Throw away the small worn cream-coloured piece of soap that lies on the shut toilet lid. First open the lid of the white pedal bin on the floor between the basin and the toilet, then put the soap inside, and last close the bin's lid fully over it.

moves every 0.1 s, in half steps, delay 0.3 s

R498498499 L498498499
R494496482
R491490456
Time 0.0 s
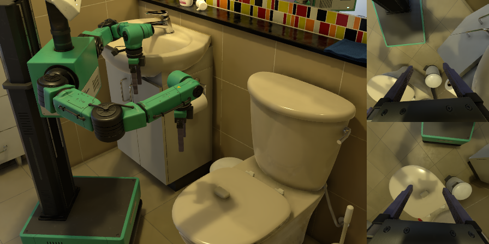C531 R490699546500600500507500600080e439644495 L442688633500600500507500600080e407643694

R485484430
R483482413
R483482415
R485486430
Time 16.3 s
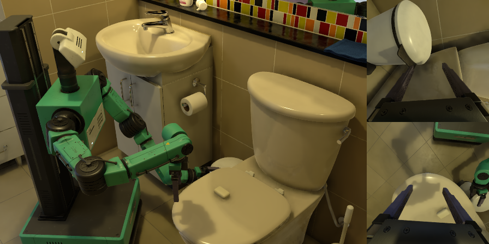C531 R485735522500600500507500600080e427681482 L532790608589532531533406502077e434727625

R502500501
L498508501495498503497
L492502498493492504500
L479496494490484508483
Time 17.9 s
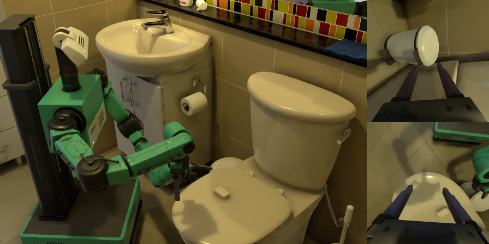C531 R486734522500600500507500600080e426681482 L516783605572549549543413525047e429731629

hold
hold
L502500501
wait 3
R499502502 L498504501
R499516502e502518501 L498518501e502516501
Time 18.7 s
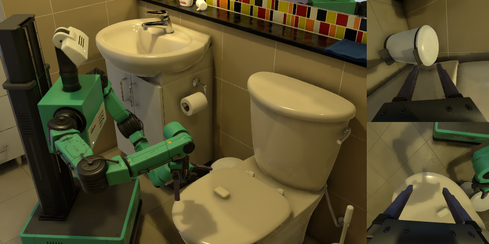C531 R486734522500600500507500600080e426681482 L516783605572549549542413525047e429730628

R498534501e500534500 L500534500e502534499
R498546499e500544500 L502544501e501544498
R500546500e500546500 L500546500e501544496
R500540500e502544501 L498542499e500542500
R499526502e502536501 L498528499e501538504
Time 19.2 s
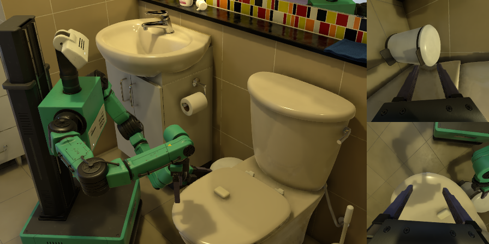C531 R486740522500600500507500600080e426687482 L516788605572549549542413525047e429736628

R498510501
hold
hold
hold
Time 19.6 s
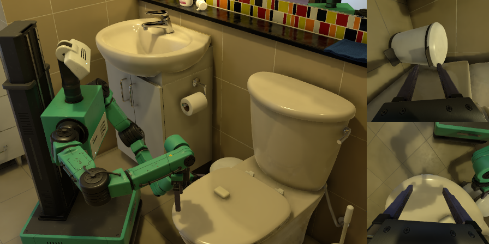C531 R486747522500600500507500600080e426694482 L516796605572549549542413525047e430744629

hold
L518504517499494498500
L539508533497488497500
L546512539495488497500
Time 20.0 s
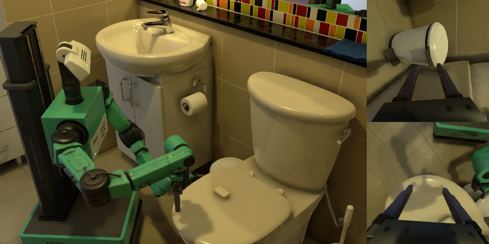C531 R486747522500600500507500600080e426694482 L516796605572549549542413525047e429743629

L542514536495490497500
L533512531
L524506521
L512488511500500500500
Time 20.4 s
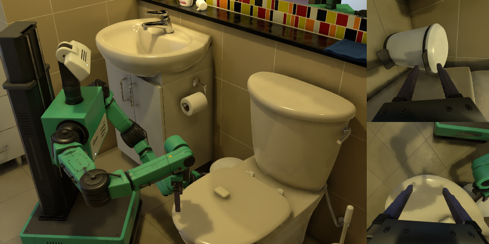C531 R486747522500600500507500600080e426694482 L525798612569549554538413530047e434740624

L505466503
L501442504500498500500
L504422509498496499500
L512408516499494498500
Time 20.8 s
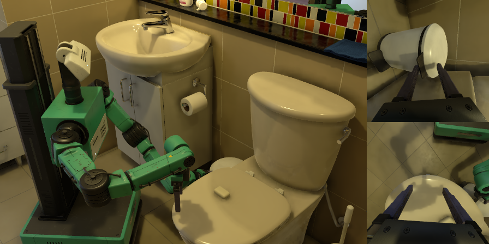C531 R486747522500600500507500600080e426694482 L528798615568549555538413531047e435739623

L519402523499492498500
L525402531499490498500
L531404539499490496500
L537412547499488496500
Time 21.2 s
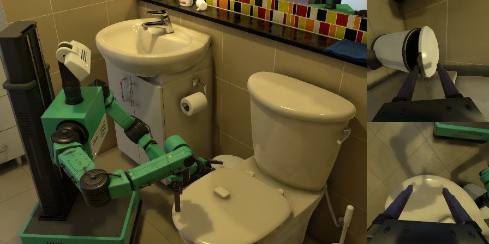C531 R486747522500600500507500600080e426694482 L530779618566550556536413534047e437738632

L542420552499488496500
L547426558499488496500
L550434563499488498500
L555444568499490498500
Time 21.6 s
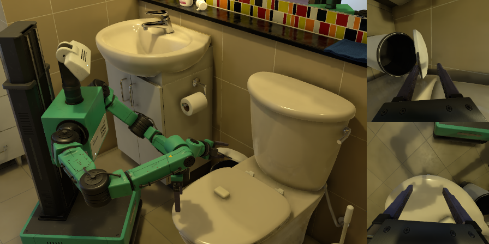C531 R486747522500600500507500600080e426694482 L538760627562549561531413538047e443733634

L558454571499492498500
L557466568499494496500
L552476561
L541486550
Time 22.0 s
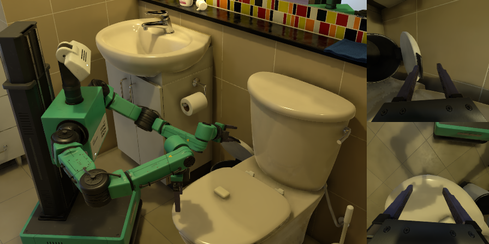C531 R486747522500600500507500600080e426694482 L548749639558549565528413541047e448727634

L526492534500500500500
L512498516
L503498505
hold
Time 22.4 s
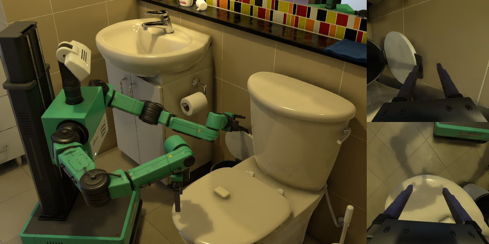C531 R486747522500600500507500600080e426694482 L559745652557549566526413542047e454716632

hold
hold
hold
L490496483490500497500
L479490463481502495500
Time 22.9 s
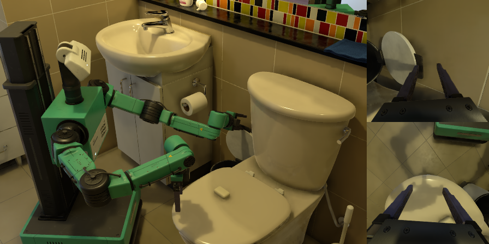C531 R486747522500600500507500600080e426694482 L560745653557549566526413542047e454716632

L466484440473504493500e484530531
L456480422467504493500
L452476407464506497500
L453476397465508499503
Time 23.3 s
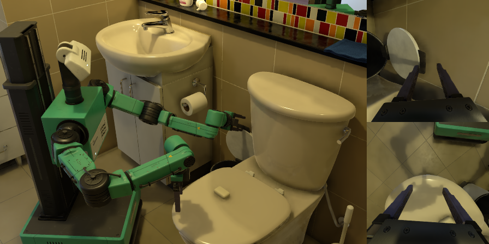C531 R486747522500600500507500600080e426694482 L556743645560554559524418552047e452720636

L454476391467510502500
L455478389468510504506
L457480388470510505500
L459480386469512506506
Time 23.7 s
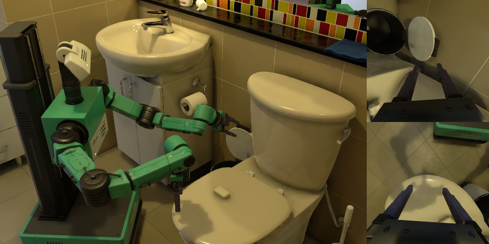C531 R486747522500600500507500600080e426694482 L547739627564564542525431568047e449724636

L461482387471514509500
L461484387473516509505
L462486385474518512500e500488459
L462488385476520514503
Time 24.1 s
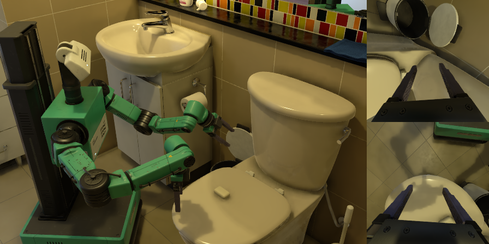C531 R486747522500600500507500600080e426694482 L538735600564575518535451580059e448726625

L464492385476522514500
L466498386475524516500
L469502391475526518500e502478468
L470504399477528519500e512472487
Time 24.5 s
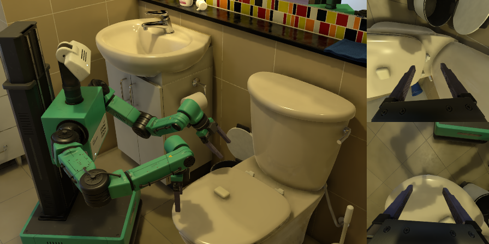C531 R486747522500600500507500600080e426694482 L530733575557582496550469581067e448723616

L475508413481526518500e516470496
R499498502 L481512429483524516500e513472497
L486512451486520513500e511480499
L491506471489514510500e508486502
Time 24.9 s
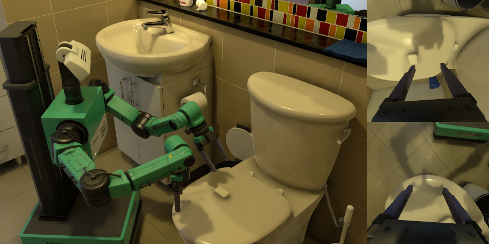C531 R486747522500600500507500600080e426694482 L524734553543586473568490573067e449718611

L495502486
hold
hold
hold
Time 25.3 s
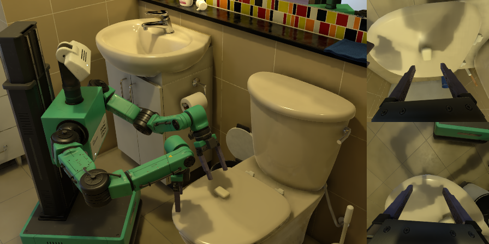C531 R486747522500600500507500600080e426694482 L522736545533587462575500566067e451715611

hold
hold
L499498504
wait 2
L499498502
hold
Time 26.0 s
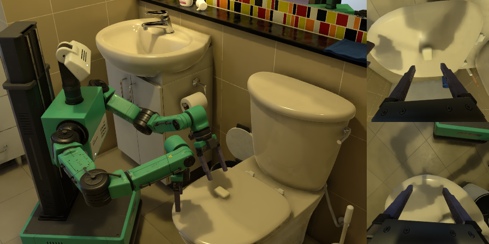C531 R486747522500600500507500600080e426694482 L522736545533587462575500566067e451715611

L499498502
L502508501502500501500
L505528497505500503500
L506546491507500506500
L509554490505500505500e501486490
L508554492503498503500e505488497
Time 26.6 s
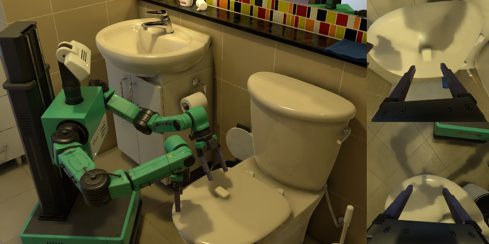C531 R486747522500600500507500600080e426694482 L523739545532588464575500566067e451714610

L507546496e500498494
L503536497e498504493
L501526496
L502514499
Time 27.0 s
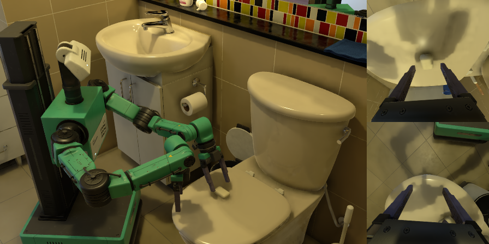C531 R486747522500600500507500600080e426694482 L525750543530590467575500566067e451712608

hold
L498498499
L498496499500500500465
hold
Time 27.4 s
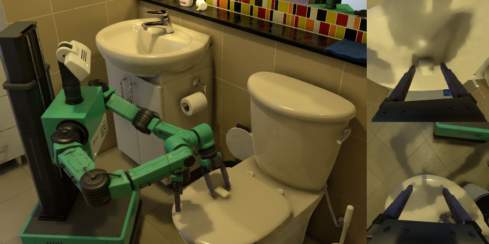C531 R486747522500600500507500600080e426694482 L526754542530590467575500566067e450713608

hold
hold
hold
hold
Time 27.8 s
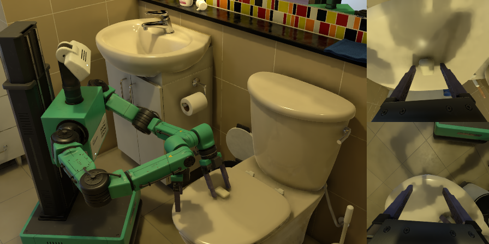C531 R486747522500600500507500600080e426694482 L526754542530590467575500566037e450712607

L497496503500500500494
L498480506
L498460508
L495450517
L496454524
L497472520
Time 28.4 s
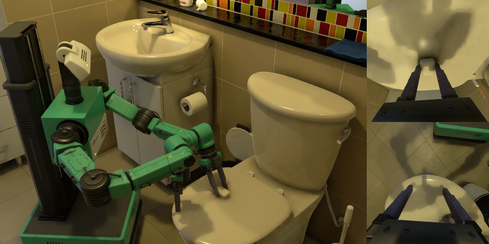C531 R486747522500600500507500600080e426694482 L526753542530590467575500566037e450712608

L498488508
hold
hold
hold
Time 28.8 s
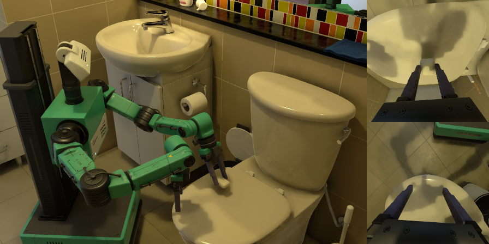C531 R486747522500600500507500600080e426694482 L525744546530590467575500566037e452712610

hold
L496490530490502497500
L494482564483504495500
L492486593481504493500
L492494603486500492500
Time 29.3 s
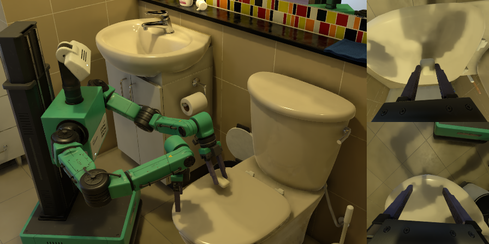C531 R486747522500600500507500600080e426694482 L525743548530589465575501566037e452714613

L494506610492496492500
L496516611498494491500
L498528611504490491500
L500538610508486492500
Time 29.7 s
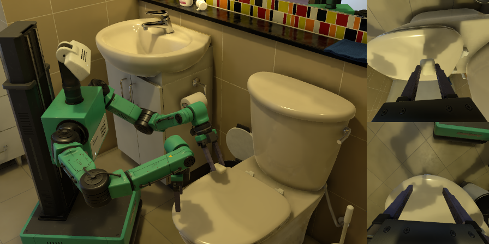C531 R486747522500600500507500600080e426694482 L524742566535583456575504566037e449725627

L503546606510484492500
L504552602513484491500
L507560599515484491500
L511566594517482492500
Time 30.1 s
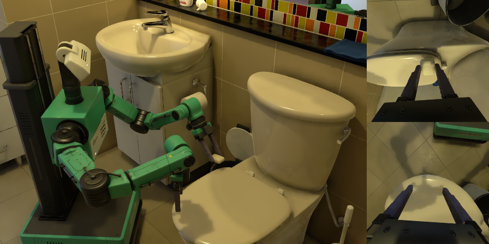C531 R486747522500600500507500600080e426694482 L524750591544582463569496572037e439735645

L516570589517482492500
L518576583517482492500
L520582575517482492500
L524586568517484492500
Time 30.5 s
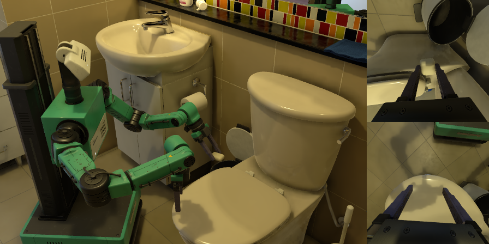C531 R486747522500600500507500600080e426694482 L526764612553582478559483579037e430738653

L528588559514486493500
L530592551512488495500
L533594542509490496500
L535594532507492498500
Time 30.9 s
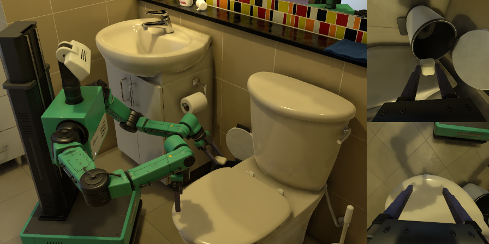C531 R486747522500600500507500600080e426694482 L531783627558581494548471583037e427740654

L535592524
L535584515
L527564507501500498500
L518542503501500498521
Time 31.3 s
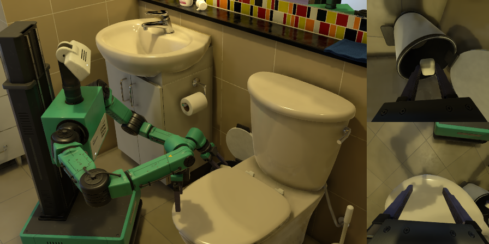C531 R486747522500600500507500600080e426694482 L539803635559580501544466584037e432740646

L510518501
L504502499
hold
hold
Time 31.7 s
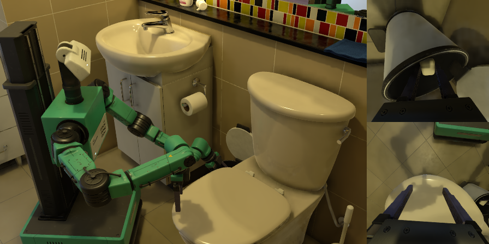C531 R486747522500600500507500600080e426694482 L543814636560580501543466583049e440735637

hold
hold
hold
L497496497
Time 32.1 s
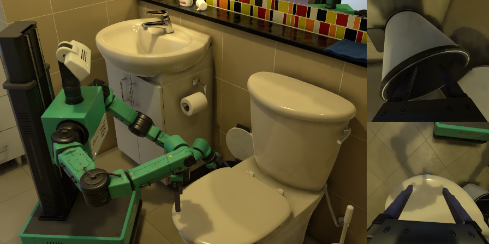C531 R486747522500600500507500600080e426694482 L543814636560580501543466583058e440735637

hold
L498498499
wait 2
L494474498
L492446500502500499500
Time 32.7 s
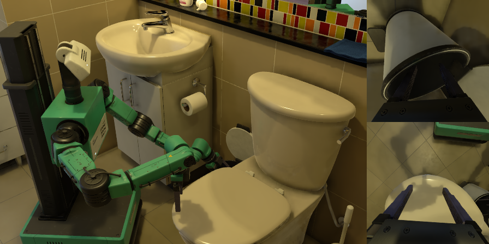C531 R486747522500600500507500600080e426694482 L543814635560580501543466583058e440735637

L491418502509498496500
L495404503516496494500
L502396507523494492500
L508394508529492491500
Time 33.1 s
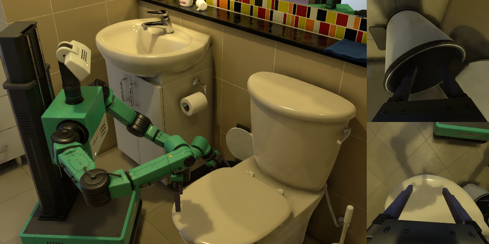C531 R486747522500600500507500600080e426694482 L542806635561580503543464583058e435739644

L512398509533490492500
L516404510535490493500
L519410513535492493500
L521412514536494495506
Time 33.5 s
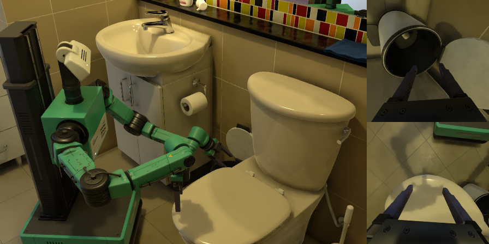C531 R486747522500600500507500600080e426694482 L543785636564574520537448577058e435738645

L523416516537494499500
L524418519534496503510
L524426521531498508500
L519438522526498513500
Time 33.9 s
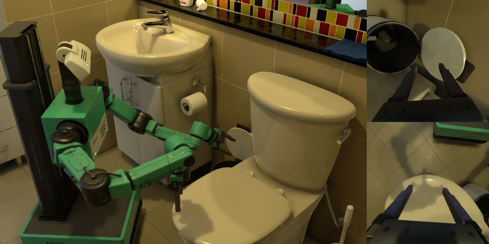C531 R486747522500600500507500600080e426694482 L547766639565563541531428562064e442733641

L514456516517500513500
L509472513510500511500
L504486507505500505500
hold
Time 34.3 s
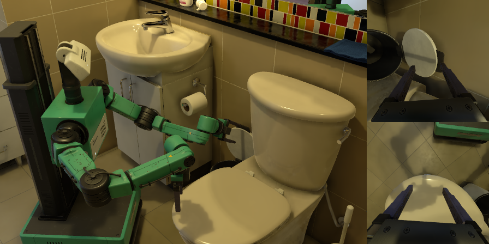C531 R486747522500600500507500600080e426694482 L552751644560558555535419546068e449725637

hold
hold
hold
hold
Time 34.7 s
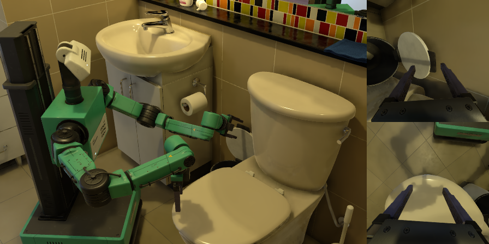C531 R486747522500600500507500600080e426694482 L553749645558558557538418543068e450723636

L499500502
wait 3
L509510513501502502500
L521524524503504505500
L526528527
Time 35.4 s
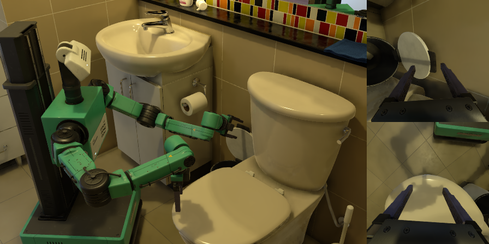C531 R486747522500600500507500600080e426694482 L553749645558558557538419543068e450723636

L524524525
L520518520500500500500
L511514513
L495506497
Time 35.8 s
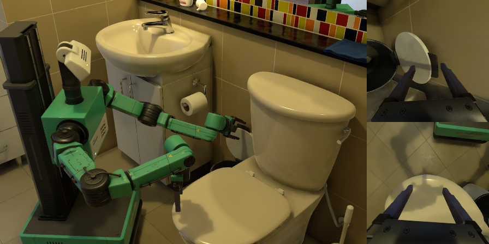C531 R486747522500600500507500600080e426694482 L558755650558558557541419542068e452719633

L479498478
L463496461
L451500450500500500492e478536519
L442504437502502501500
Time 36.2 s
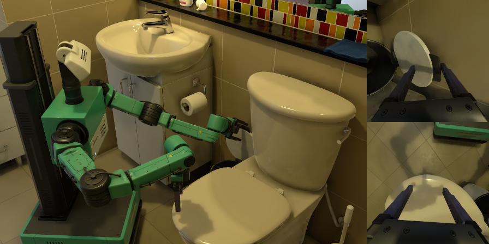C531 R486747522500600500507500600080e426694482 L558757649558558557541419542068e452720633

L436512429502504499482
L434526427503504497500
L436540429503504495500
L441554433505506495500
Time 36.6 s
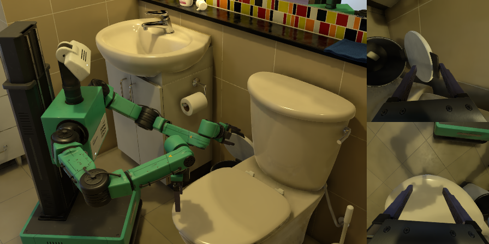C531 R486747522500600500507500600080e426694482 L546758636559558557541418540050e446728636

L446566438505506495500
L454578447503506495500
L462586457503506497497
L473590470503506497497
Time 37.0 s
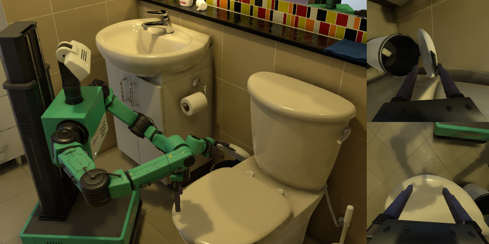C531 R486747522500600500507500600080e426694482 L534769622563553556539415536050e439737634

L482590481503506497497
L491578494
L498564499501502498500
L501546502
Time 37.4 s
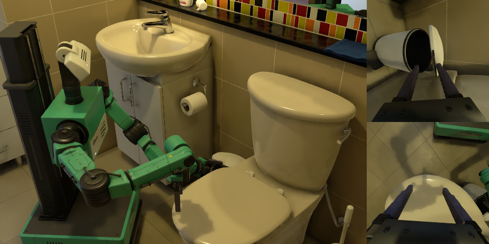C531 R486747522500600500507500600080e426694482 L528788615567549555538413531047e434740628

L501532502
L501516502
hold
hold
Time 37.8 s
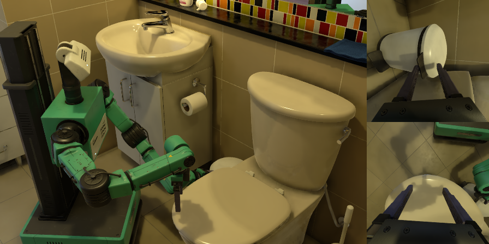C531 R486747522500600500507500600080e426694482 L528799615568548555537412531047e434739621

hold
L479484484
L461470467500500500518
L453450459
L453436459500500500533
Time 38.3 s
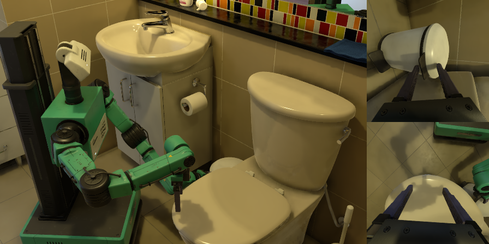C531 R486747522500600500507500600080e426694482 L528800615568549555538413531047e433740622

L461436469e491508518
L474448481
L487468493
hold
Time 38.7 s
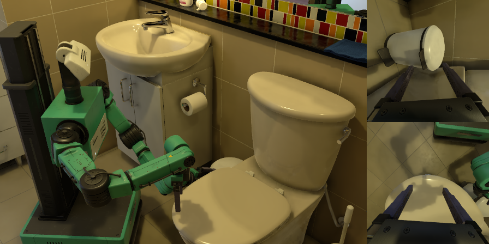C531 R486747522500600500507500600080e426694482 L518789606568549554538413531080e429743627

hold
hold
hold
hold
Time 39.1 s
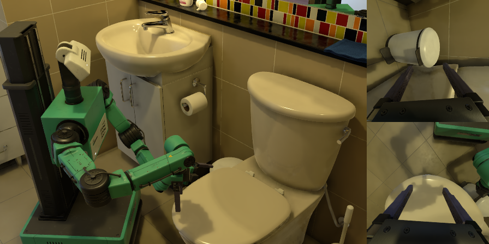C531 R486747522500600500507500600080e427694482 L516784604568549554538413531080e429743627

L500498500
L501496498
hold
hold
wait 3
